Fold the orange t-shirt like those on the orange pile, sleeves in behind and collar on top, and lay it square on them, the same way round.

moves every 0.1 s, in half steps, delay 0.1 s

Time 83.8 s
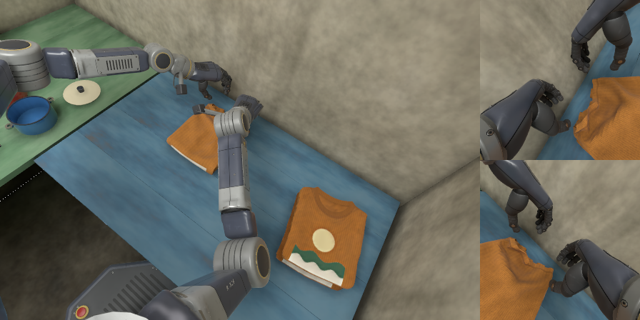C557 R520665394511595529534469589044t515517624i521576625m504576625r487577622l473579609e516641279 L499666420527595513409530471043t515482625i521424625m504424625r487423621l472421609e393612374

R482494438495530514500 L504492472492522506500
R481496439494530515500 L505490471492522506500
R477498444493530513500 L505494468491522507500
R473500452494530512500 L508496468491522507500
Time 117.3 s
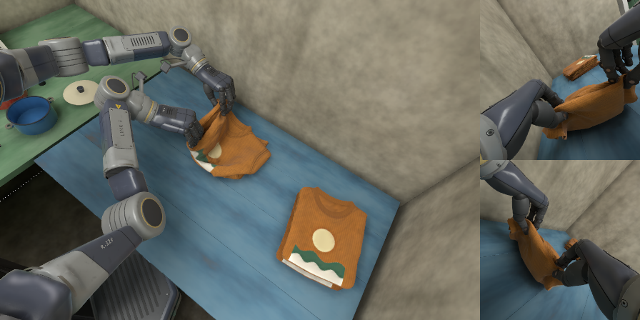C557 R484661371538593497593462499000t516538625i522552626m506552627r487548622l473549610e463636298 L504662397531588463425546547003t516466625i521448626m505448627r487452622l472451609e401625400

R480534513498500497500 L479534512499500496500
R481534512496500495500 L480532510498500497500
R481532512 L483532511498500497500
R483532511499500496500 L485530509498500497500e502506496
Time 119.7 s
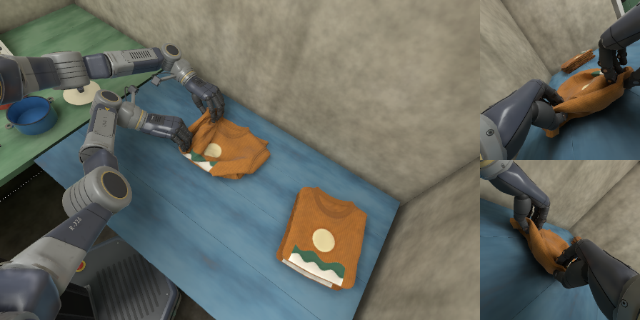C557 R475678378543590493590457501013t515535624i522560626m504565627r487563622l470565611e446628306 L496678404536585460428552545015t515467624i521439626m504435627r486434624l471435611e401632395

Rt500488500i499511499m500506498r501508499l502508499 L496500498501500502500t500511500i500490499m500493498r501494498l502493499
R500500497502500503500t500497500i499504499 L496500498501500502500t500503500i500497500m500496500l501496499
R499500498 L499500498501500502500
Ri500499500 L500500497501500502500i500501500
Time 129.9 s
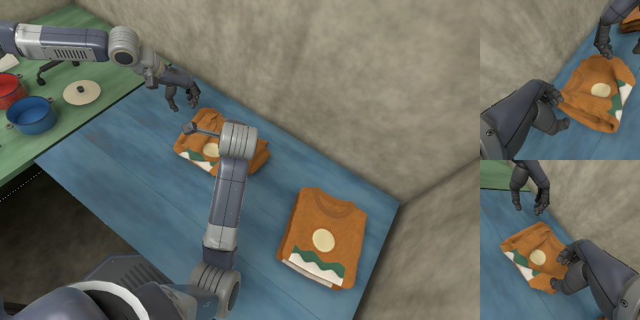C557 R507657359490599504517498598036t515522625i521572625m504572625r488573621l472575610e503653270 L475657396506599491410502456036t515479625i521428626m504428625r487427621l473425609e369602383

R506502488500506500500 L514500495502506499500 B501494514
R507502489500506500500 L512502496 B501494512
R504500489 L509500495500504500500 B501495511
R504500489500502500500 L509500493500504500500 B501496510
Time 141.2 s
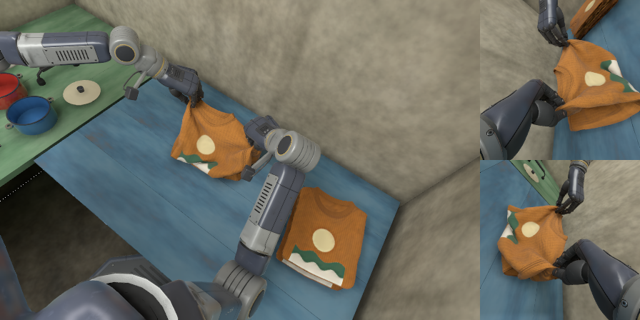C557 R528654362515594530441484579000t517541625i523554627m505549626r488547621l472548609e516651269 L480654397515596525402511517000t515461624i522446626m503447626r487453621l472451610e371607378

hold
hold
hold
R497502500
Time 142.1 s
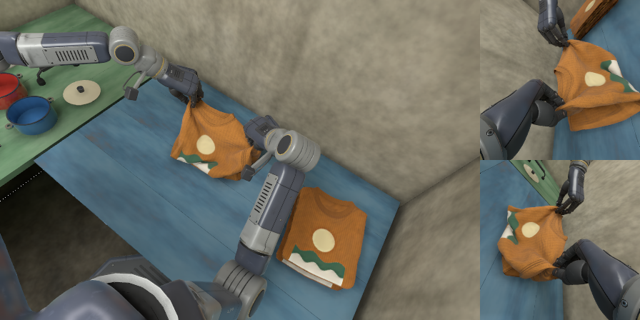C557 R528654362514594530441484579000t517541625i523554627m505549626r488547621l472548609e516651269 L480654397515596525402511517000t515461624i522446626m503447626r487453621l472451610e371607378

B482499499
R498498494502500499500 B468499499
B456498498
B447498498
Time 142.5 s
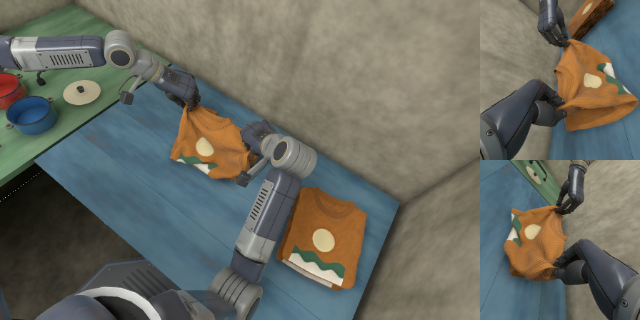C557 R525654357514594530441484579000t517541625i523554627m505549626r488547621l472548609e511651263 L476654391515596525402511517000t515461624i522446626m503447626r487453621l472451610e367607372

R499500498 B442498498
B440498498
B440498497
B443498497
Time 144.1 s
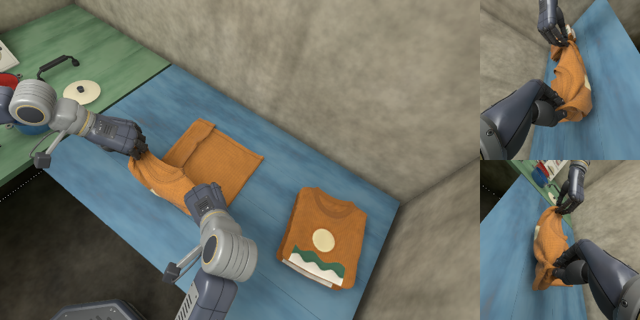C557 R497654313515594530443484580000t517541625i523554627m505549626r488547621l472548609e482651220 L449654348516596525402511519000t515461624i522446627m503447626r487453621l472451610e339607332

hold
hold
R494504492503500498500 L493504491503500498500
R489508486505500496500 L488508484505500496500
R485510481506498495500 L484510479506500495500
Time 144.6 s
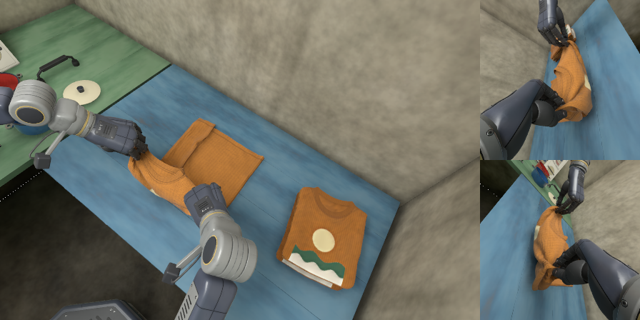C557 R496654312516594531443483580000t517541625i523554627m505549626r488547621l472548609e482652219 L448654348516595526402511519000t515461624i522446627m503447626r487453621l472451610e338608331

R486512478508498494500 L484510477506500495500
R486514478508500494500 L483512475508498494500
R483516478508500494500 L482516474508498494500
R482518476509498493500 L481518472508500494500
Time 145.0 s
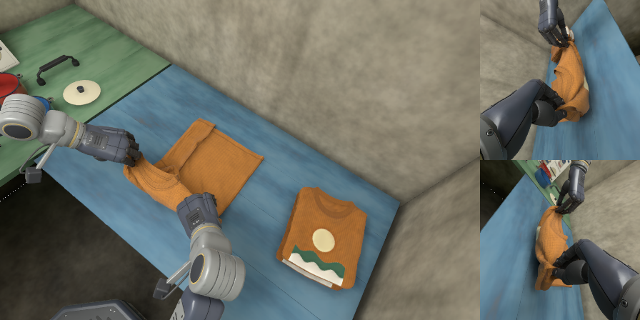C557 R493656308519591536441481579000t517541625i523554627m505549626r488547621l472548609e476656214 L445656343520593531403514519000t515461624i522446627m503447626r487453621l472451610e333611328

R482520474509498493500 L479518470509500493500e469524473
R483522475509498493500 L479520470509498493500
R482524476511498491500 L479522470509498493500
R483526475511500491500 L479524470511500491500
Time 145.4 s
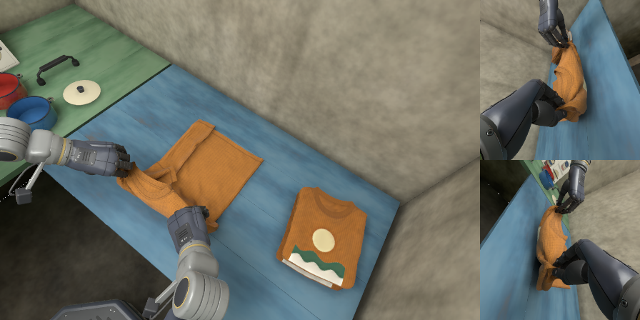C557 R490660304524587542439479577000t517541625i523554627m505549626r488547621l472548609e466660207 L441660338524590537404518519000t515461624i522446627m503447626r487453621l472451610e326617322

R482526474509500493500 L478524469511500491500
R482528476509500493500 L478526469511500491500
R483530478511500491500 L479528470511500494500
R484530477511500491500 L481530472511500494500
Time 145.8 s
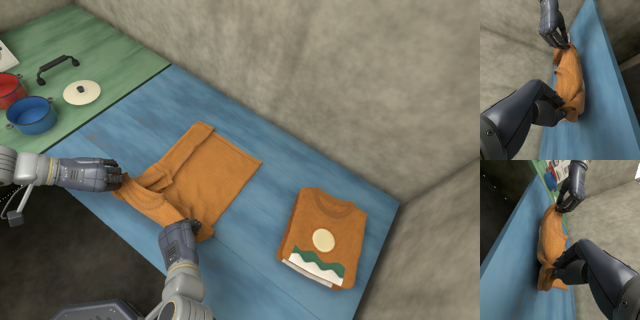C557 R486666299529582549438477575000t517541625i523554627m505549626r488547621l472548609e453663199 L437665332530584544405523520000t515461624i522446627m503447626r487453621l472451610e320627310

R486530478509500493500 L482530474509500493500
R485530481509500493500 L484528477509500493500
R486530483508500491500 L486528478509500493500
R489530483508500494500 L487530480508500494500
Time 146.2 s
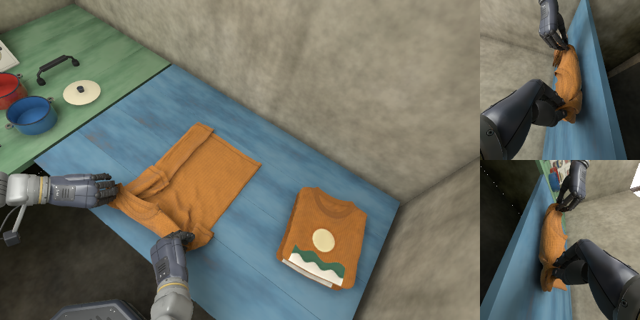C557 R483671295533577555437475573000t517541625i523554627m505549626r488547621l472548609e440663194 L433670327534580550406526522000t515461624i522446627m503447626r487453621l472451610e315634298

R491528485506500495500 L486530483506500495500
R491526489505500496500 L489528486505500496500
R493526491505500496500 L490526487505500496500
R493524491505500496500 L493524488505500496500
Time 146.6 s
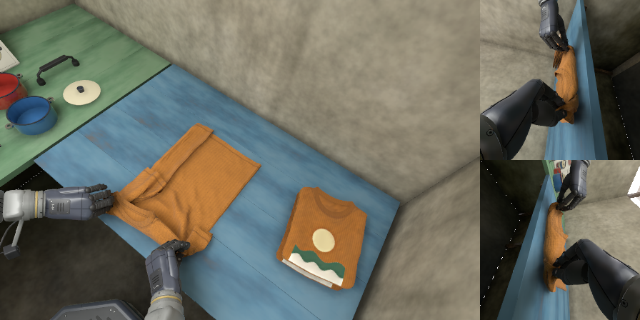C557 R481677292537572559435474572000t517541625i523554627m505549626r488547621l472548609e431661190 L431677323538575555407529524000t515461624i522446627m503447626r487453621l472451610e312638288

R494518492503500498500 L494520489505500496500
R498510494
R500506497502500499500 L499506498
hold
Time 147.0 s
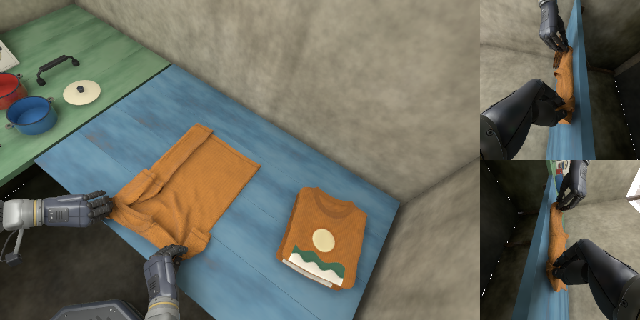C557 R480681291538569561435473571000t517541625i523554627m505549626r488547621l472548609e427660189 L429680321540572557408531525000t515461624i522446627m503447626r487453621l472451610e311639282

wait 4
L500502500
hold
hold
R499500498t502536481m500490494l500501500 L499500498t504465482i497522490m502510495
R498498497t501523489i497488494m499499497r499508501l498507502 Lt502478490i498512495m501501498r499492502l498493501
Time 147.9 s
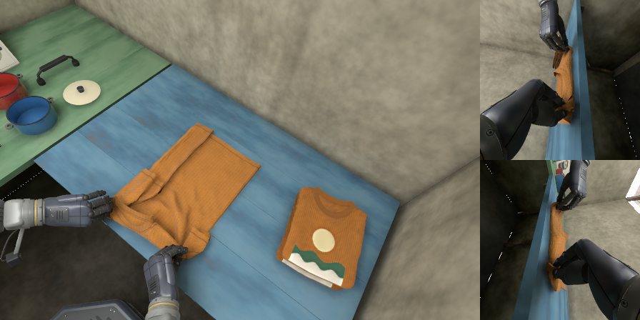C557 R480681291539569561435473571000t517541625i523554627m505549626r488547621l472548609e427660189 L429680321540572557408531525000t515461624i522446627m503447626r487453621l472451610e311639283

Rt498495498i499508499m499514500r499520502l498520502 L498498497t500505499i499491499m501485500r499480502l498481502
R498500497t498474500i499520499m500531502r499531502l499527501 Lt499524501i499479500m500475500r499472500l499474501
R498498497t498470501i499522499m501527501r500521499l502525499 L499498496t500529501i500476499m501477500r500480499l502475499
Rt499475501i499520499m501517499r501511498 Lt500523500i500481499r502490499
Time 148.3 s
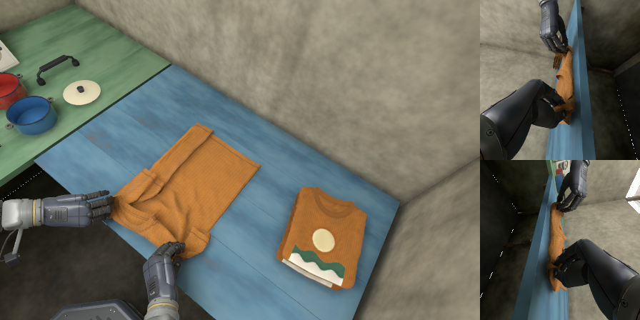C557 R480680290539569561435473571011t516537624i522562626m504562626r487565624l470566611e426660189 L429680321540572557408531525013t515465624i521438626m504435626r486435623l470434611e311639282

R499498498t500491499i499509499m500506498r501506498l502507498 L499498498t500509499i500492499r501493499
R499498498i500502500 L499498498t500501500m500499500l501497499
R498498497t500501500m500501500r500503500 L498498497t500499500
Rl500501500 Lr500498500
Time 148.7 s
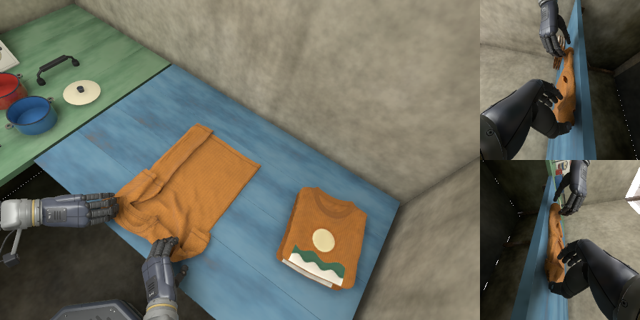C557 R479680290539569561435473571051t515514624i521580625m504580625r488579621l472581609e426660189 L429679321540572557408531525051t515487624i521420625m504421625r487422622l472419610e310639282

R498500497 L500498497
R496498495498500501500 L499496496
R491490485495500504500 L491490489497500502500
R484482477492500506500 L486486483492500506500
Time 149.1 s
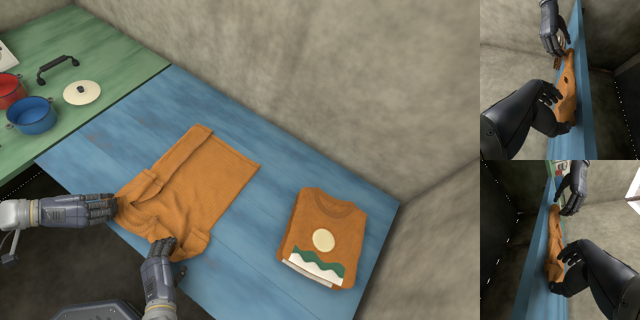C557 R479679290538569561435473571051t515514624i521579626m504580625r488580622l472582609e425660188 L429678320540572557408531525050t515486624i521420625m504421626r487420622l473418609e310638282

R484480479490502510500 L486482483489500509500e490476526
R491480489487504513500 L493480488486498508500e493476536
R498480497487508513500 L498480494485496507500e500482536
R498480501488512514500 L502482499484492505500e504486535
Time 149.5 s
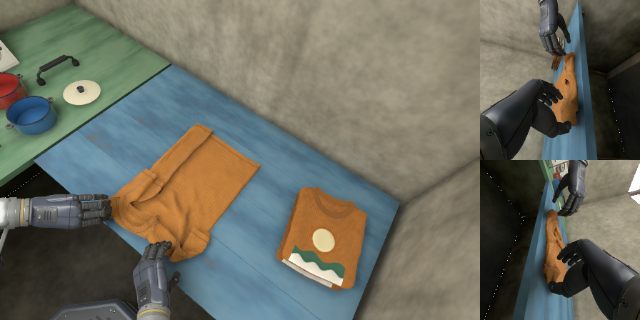C557 R476675285534576555438474574050t515515624i521579626m504580625r488580622l472582609e425660188 L426674317535578551406528522050t515486624i521420625m504421626r487420622l473418609e308634286

R498478504489514516500 L503480500484490505500
R498478504488514517500 L504480502481490505500
R498480507488516517500 L507480502481490505500
R497482510488516517500 L508482504481490505500
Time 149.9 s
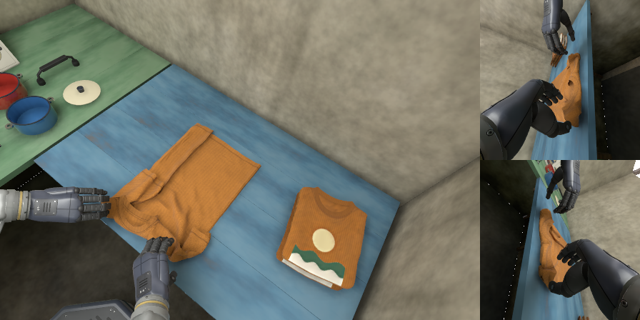C557 R475670286530584545448475582050t515515625i521579626m504580625r488580622l472582609e431661190 L426670316529586542404526512050t515486624i521420625m504421626r487420622l473418609e310632293

R497484512488514517500 L510484503481490505500
R497486512488514517500 L511486504482490506500
R497488512488514517500 L514488505484490505500
R498490514488514514500 L513492507484490502500
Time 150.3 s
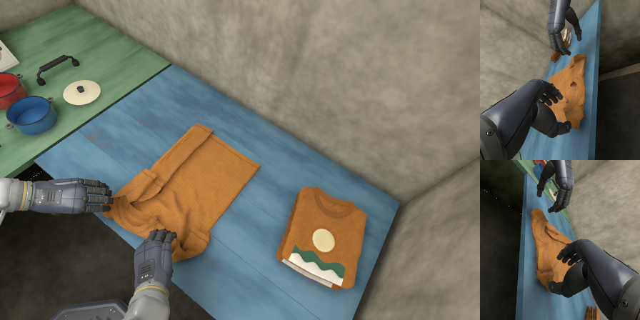C557 R474666288523592533461477589050t515515625i521579626m504580625r488580622l472582609e441663193 L428666317522592531403523501050t515486624i521420625m504421626r487420622l473418609e314633299

R497494515490512513500 L512496509485492504500
R497496515491510512500 L513498510485492504500
R498498514491510512500 L515498509488494504500
R500500513495508509500 L512498506491496502500
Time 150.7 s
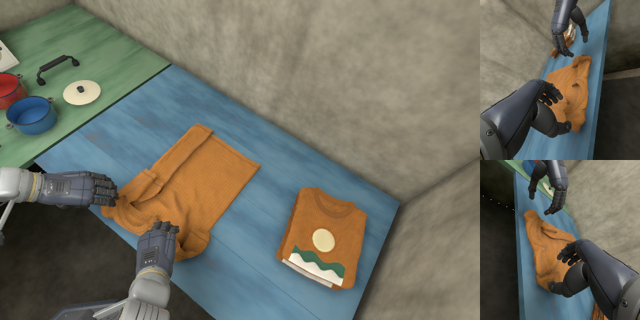C557 R474665291516596524472482594050t515515625i521579626m504580625r488580622l472582609e450663198 L431665319518596521402520492050t515486624i521420625m504421626r487420622l473418609e320634304

R501500507496504505500 L507500502496496501500
hold
L500500500500500500500
hold
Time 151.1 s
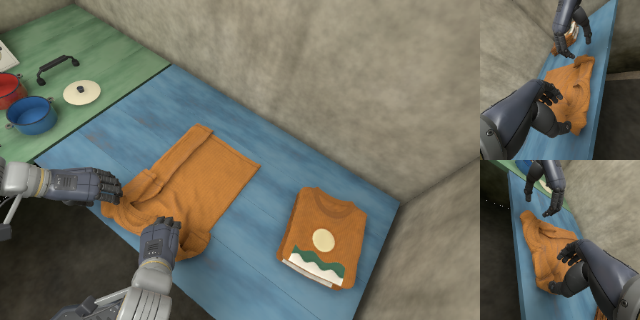C557 R474664293512597519477484596050t515515625i521579626m504580625r488580622l472582609e455663200 L433665320516597517402518488050t515486624i521420625m504421626r487420622l473418609e323635306

L499502498
R500502500500502500500t500496500i500504500m500504500r500504500l500504500 L499502498t500504500i500496500m500496500r500496500l500496500
R499502506498504504500t500487500i500512500m500512500r500513500l500512498 L502502503496498501500t500513500i500488500m500487500r500487500l500488498
R497500512495508506500t500479500i500520500m500520500r500517500l500517495 L506500508492494503500t500521500i500480500m500480500r500483500l500483495
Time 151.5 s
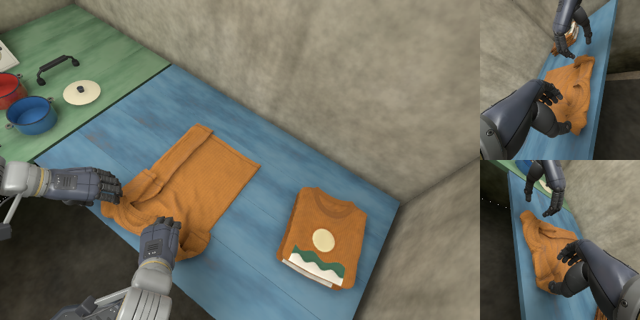C557 R474664293512597519477484596052t515514625i521580626m504581625r488581622l472583609e455663200 L433665320516597517402518488051t515486624i521420625m504420626r487419622l473417609e323635306

R496500518493510508500t500479499i500520499m500520500r500518500l500516494 L509500511491492505500t500521499i500480499m500479499r500482500l500484494
R496502521493512511500 L510500513489490506500
R498502520491514512500r500508500 L510500513486490505500m500494500r500492500
R496500521490514513500 L511500511485488507500
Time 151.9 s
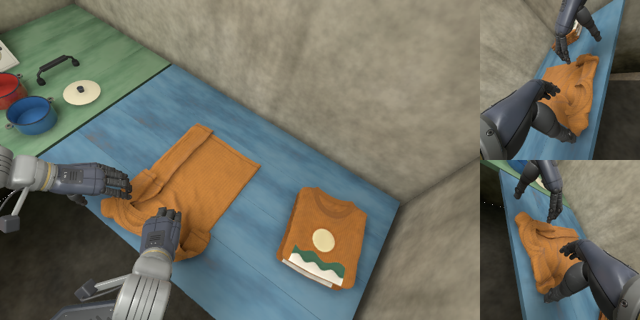C557 R473664297507599514485487598096t515491624i521603625m504603625r487601622l472602603e460662204 L434664322512599511403514482096t515509624i521397625m504397625r487399622l472398603e327635310

R496500521490516513500e539488531 L511500511485488507500
R498500520488516514500e536486530 L510500513485488507500
R498500517488518514500 L507500509483486508500
R497500515488518514500 L506502508483486508500
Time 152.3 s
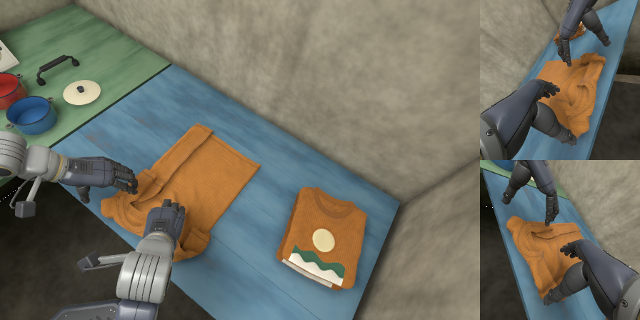C557 R472664301498600505498495600096t515490624i521604625m504604625r487605622l472603603e468660211 L437664325506600500404506472096t515511623i521396625m504396626r487395622l472397603e332634315

R497500512488518514500 L506502508483486508500
R499500508488518514500 L505502506483486508500
R499502506490516513500 L502502503483488508500
R500506503491514512500 L500504503488490507500
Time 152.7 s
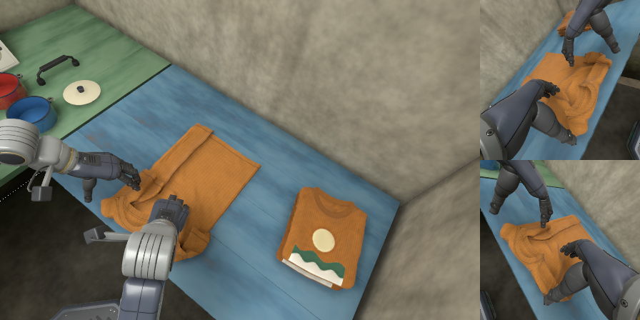C557 R471664304489599498510503599096t515490624i521604625m504604625r487605622l472603603e471657217 L438664326501599488407497463096t515511623i521396625m504396626r487395622l472397603e338632318

R499520498495508506500 L499516498494492505500
R498536497 L498530497
R498552494 L496544495500500500500
R498558494 L496552495
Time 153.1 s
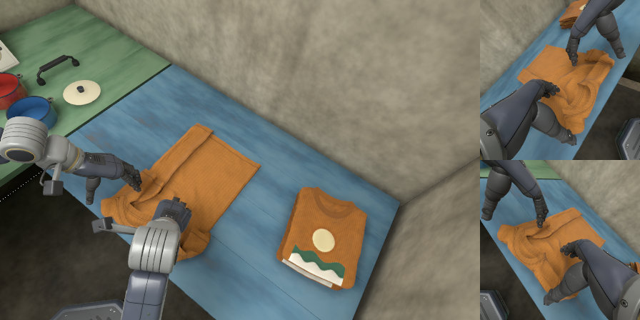C557 R471668304482598493518510598096t515490624i521604625m504604625r487605622l472603603e471657217 L438668326498598481410490457096t515511623i521396625m504396626r487395622l472397603e339633318

R496556495 L498550494
R496548495500500500500 L496544495
R496528495 L498526497
R498510497
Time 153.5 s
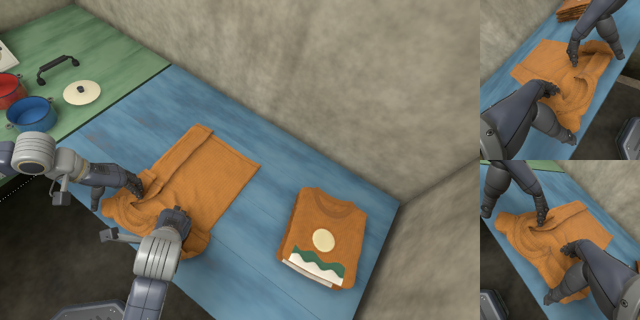C557 R470680304482598493517510598096t515490624i521604625m504604625r487605622l472603603e466660212 L437678325498598480410489457096t515511623i521396625m504396626r487395622l472397603e338638313

L499502498
hold
L498500497
R493500491 L493500491e492498499
R486500483 L489500483e487500493
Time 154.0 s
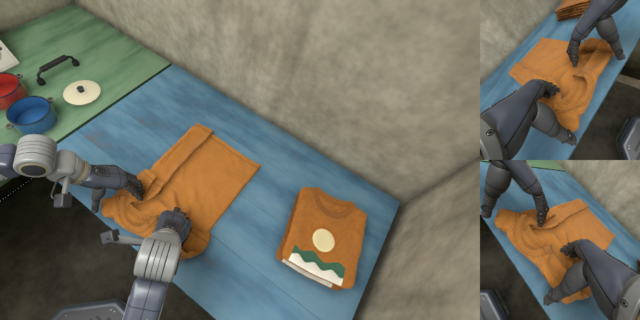C557 R470681303482598493518510598096t515490624i521604625m504604625r487605622l472603603e465660211 L437679325498598481410490457096t515511623i521396625m504396626r487395622l472397603e338639313

R484500477 L487500480e486504488
R484500477 L486502478e485504487
R484502479 L484500479e485504487
R484502479 L484500479e485504487
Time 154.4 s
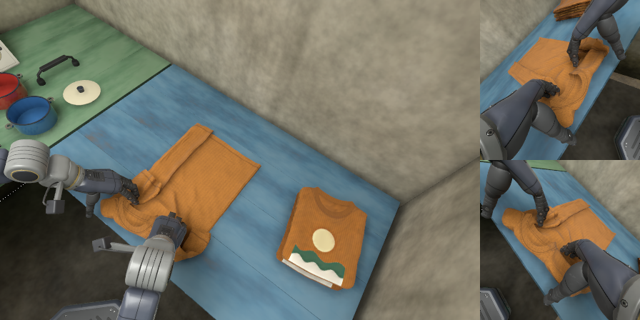C557 R468681300482598493518510598096t515490624i521604625m504604625r487605622l472603603e462661208 L435679322498598481410490457096t515511623i521396625m504396626r487395622l472397603e335639311

R484502479 L486502478
R486500478 L487502480
R486500478 L485500481
R484500479 L484500479
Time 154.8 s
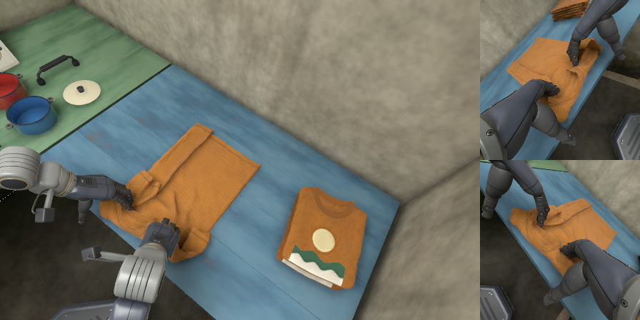C557 R464681295482598493518510598096t515490624i521604625m504604625r487605622l472603603e458662204 L431679317498598481410490457096t515511623i521396625m504396626r487395622l472397603e332640308

R484500479 L484500479
R484498479 L485498481
R484498479 L485498481
R482498481 L487498480
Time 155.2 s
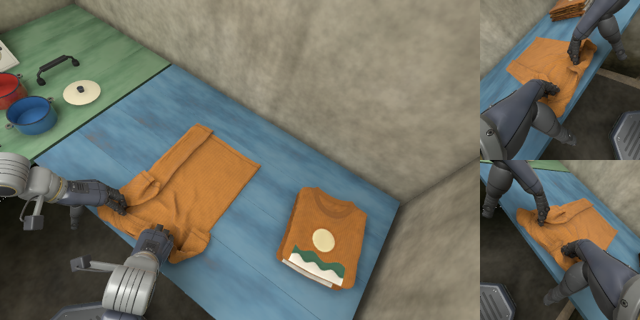C557 R461680291482598493518510598096t515490624i521604625m504604625r487605622l472603603e454663201 L428679313498598481410490457096t515511623i521396625m504396626r487395622l472397603e329641305

R482498481 L485498481
R485498481 L485498481
R490498487
L496502495
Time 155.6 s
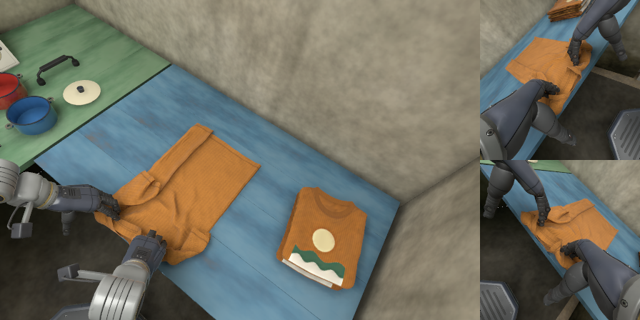C557 R457679287482598493518510598096t515490624i521604625m504604625r487605622l472603603e450663198 L425678309498598481410490457096t515511623i521396625m504396626r487395622l472397603e326641302

L499502498
hold
hold
hold
hold
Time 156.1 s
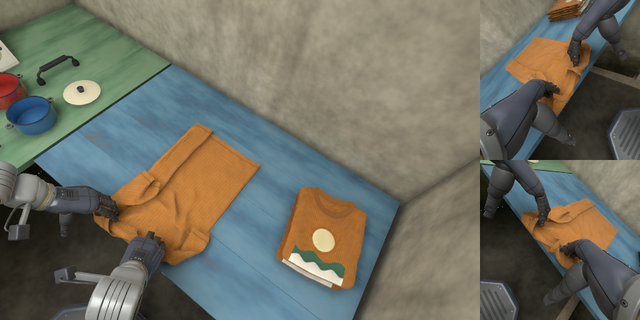C557 R457679286482598493518510598096t515490624i521604625m504604625r487605622l472603603e449663197 L424678309498598481410490457096t515511623i521396625m504396626r487395622l472397603e325641301

R499502498t500502501i500499501m500499500l500501499 Lt500498501i500501501
R494504492t500511501i500489501m500491500r500492500l500495503 L495504491t500488501i500512501m500508500r500509500l500507503
R486506485t500511501i500486501m500488500r500489500l500493504 L492506483t500485501i500515501m500511500r500511500l500509504
R484506482t500511500m500488500r500489500 L490508480t500488501i500511500m500511500r500511500
R485508484t500507500i500492499m500488500r500489500l501491504 L490508480t500494500i500508499m500511500r500511500l500506503
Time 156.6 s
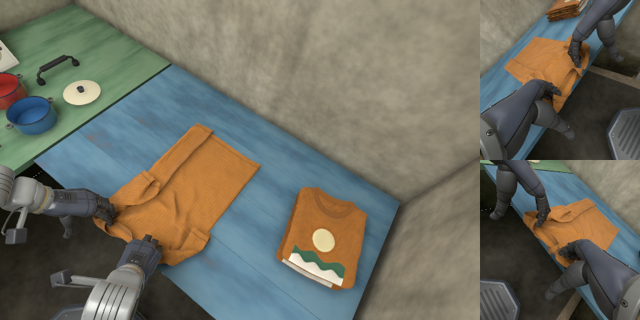C557 R455680285481598493518510598080t515498625i521592626m504594625r487596622l472598606e447663196 L423678307498598481410490457079t515500625i521409626m504404626r487404622l472404606e324641300

R483508485i500491500m500489500r500489500l500490503 L491508482i500508500m500511500r500511500l500511503
R483506485t500503498i500497500m500495500r500490500l500490502 L491508482t500500498i500504500m500510500r500509500
R485506484t500508499i500496500m500496500r500496500l500495501 L490508480t500493499i500504500m500505500
R485508484t500507500i500496499r500494500l500493500 L490508480t500497500m500501500r500506500l500505500
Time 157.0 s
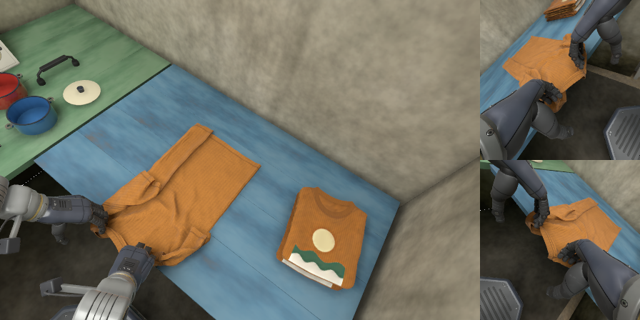C557 R451681281482598493518510598064t515505624i521584626m504584625r488584622l472586609e443663192 L421680303498598481410490457064t515496625i521416626m504417626r487416622l472415610e322641297

R485508484t500502500i500498500r500499500l500499500 L491508482t501486499i500510499m500503499r500506500l500505500
R485508484t500506500i500497500m500498500r500495500l500495500 L489510483t500497500i500501500m500501500r500500499l500499500
R485508484t500501500i500501500m499500500r500502500l500502500 L488510481t500488499i500506500m500505499r500504500l500503500
R485508484 L488508481t499503500i500496500m500499500r500497500l500496500
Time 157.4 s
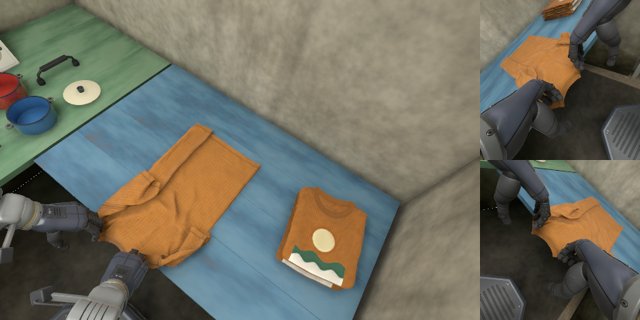C557 R448682278482598493518510598054t515512624i521581626m504581625r488580622l472582609e438662188 L419682299498598481410490457051t515486624i521421625m504419625r487420621l472418610e319640295

R483508485i500501500 L491508482i500497500
R483510485 L491510482r500496500
R485510484 L489510483
R488508484 L489508483e485486504
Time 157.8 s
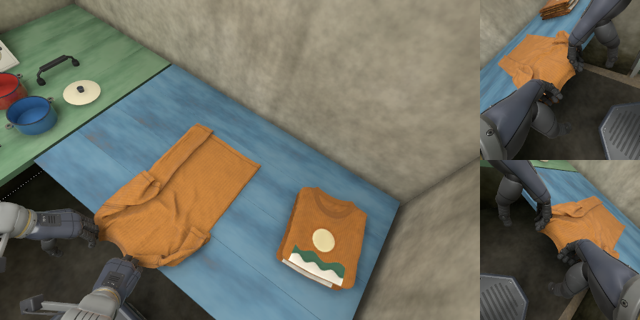C557 R445684275482598493518510598055t515512624i521582625m503582625r487583622l472584609e433661184 L417683295498598481410490457055t515488624i521419625m504418625r487418622l472415610e317639293

R493504491 L493506488e491488507
R498504497
hold
hold
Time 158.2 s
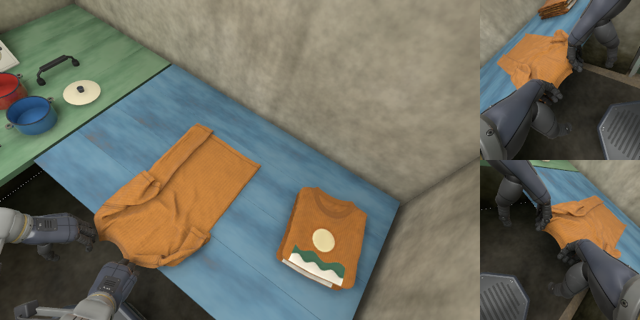C557 R443685273482598493518510598055t515512624i521582625m503582625r487583622l472584609e431660181 L416684293498598481410490457055t514488624i521418625m504418625r487418622l472415610e315637293

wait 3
R500502500
hold
hold
R500482500t500505500i500496500m501496500r500496500l500497500 L501482502t501495500i500504500m500504500r500504500l500503500
R503462500t500512500i500489500m501488500r500488500l500489500 L502462503t501494500i500505500m500505500r500505500l500510500
R508452504t500509499i500496499m500498499r500494500l500494500 L504452505i500505500r500505500
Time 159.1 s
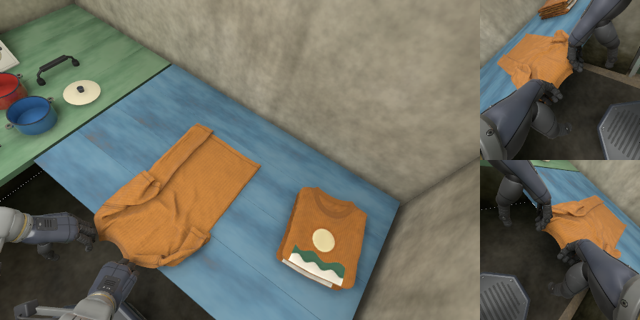C557 R443683273482598493518510598054t515512624i521581625m504581625r488582622l472584609e432660182 L416682294498598481410490457054t515488624i521419625m504419625r487418622l472416610e315638294

R511452507t500501500i500498500m500498500l500499500 L506452508t500496500i500505500m500505500r500505500l500503499
R513454507t500503500i500496500m500496500r500497499l500497500 L510456510t500496500i500505500m500505500r500505500l500502500
R516462511500498500500t501511498i500492499m500494499 L514462515
R525470519502492496500t500502500i500498500m500498500r500496500l500499500 L519470521503500498500t500497500m500501500
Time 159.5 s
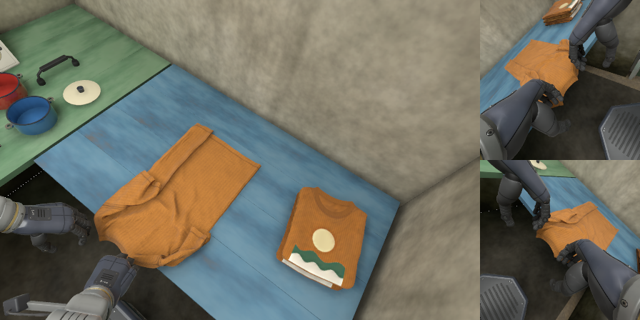C557 R445673275482598493518510598041t515520624i521575625m504575625r487575622l472577610e440663189 L417672296498598481410490457041t515481624i521426625m504425625r487425622l472424609e318638298

R534476524502486493500t500506499i500497500m500498500l500498500 L526480530506500495500t501487498i500507499m500503500
R543480532502484493500t501514496i500492498m500495499 L536484540508500497500t500497500i500502500m500501500
R553484542505484494500t500502500i500499500m500499500 L546486550508500497500t499502500i500499500
R562488548505482494500t500494502e568488546 L553488558508500497500t499506501
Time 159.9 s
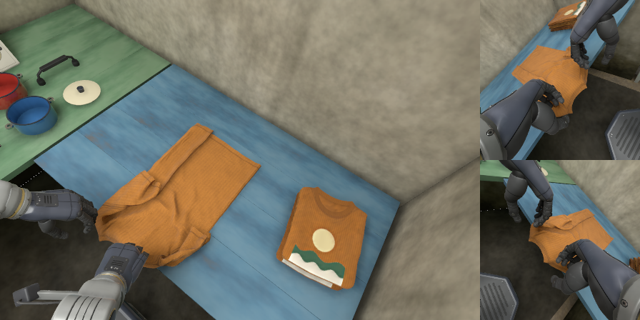C557 R453666280486599493509508599025t515529623i521568625m504570625r488571622l472573610e452663199 L423666303500599484410493457028t516473623i521432625m504428625r487427622l472425610e325639303

R565488548504482492500t499489503m500502501 L555490561509500495500
R567492547504482492500 L557494557509500495500
R563496545505482494500 L556498553509500495500
R562500541505484494500i500501500 L554502547e543484535
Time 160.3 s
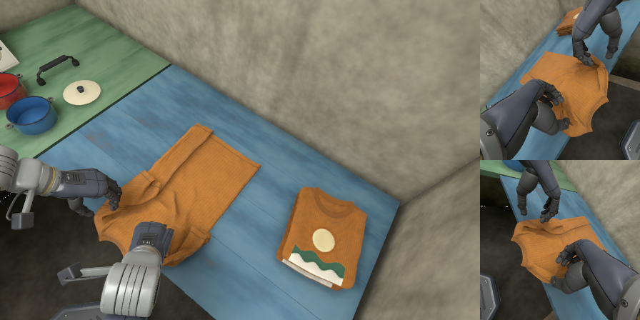C557 R467664291493600495496505600031t515524625i521569625m504571625r488571622l472573610e466660209 L435664316502599490410498457035t515478624i521428625m504428625r487427622l472425610e336638312

R560504535504484495500 L553504539504500499500
R557510531503484498500 L555508531504500499500
R555514531503484498500 L555512525
R552516528503486498500 L554516521503500498500
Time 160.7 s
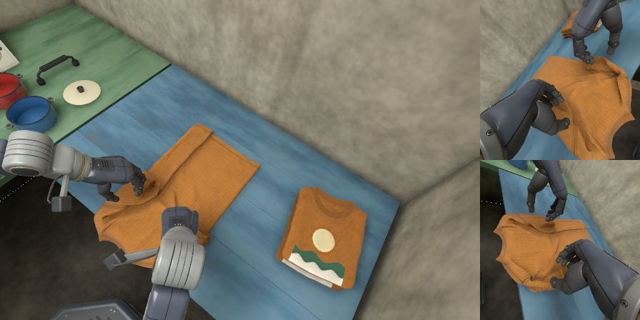C557 R481664300496600496483503598032t515523625i521570625m504570625r488571622l472573610e475656215 L448664325503600493410500457036t515479624i521428625m504428625r487427622l472425610e347635320

R550516525502486496500 L555518515
R547518522502488496500 L553518512503500498500
R543518520503490498500 L549518510e541490511
R538518516503490498500 L542518508503500500500
